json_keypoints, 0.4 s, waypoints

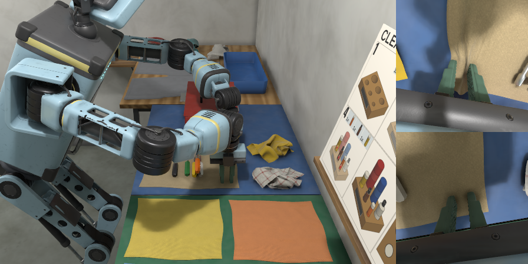R 563 -160 14, 1 -1 -100, 100 2 1, 19. L 569 18 14, 0 -1 -100, -100 1 0, 19. Base. Camera 473 -1208 769, 0 87 -48, 100 0 0
{"right": {"points": [561.2, -159.6, 134.1, 543.3, -160.8, 13.9, 581.9, -160.1, 14.4]}, "left": {"points": [569.4, 19.2, 133.6, 549.7, 18.3, 13.6, 588.3, 18.0, 13.5]}, "base": [0.0, 0.0, 0.000]}

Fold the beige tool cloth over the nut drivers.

{"right": {"points": [556.3, -159.0, 134.2, 542.8, -160.2, 14.0, 572.3, -159.7, 14.3]}, "left": {"points": [563.2, 19.5, 131.6, 547.7, 18.5, 11.6, 577.6, 18.2, 11.5]}, "base": [0.1, 0.1, 0.000]}
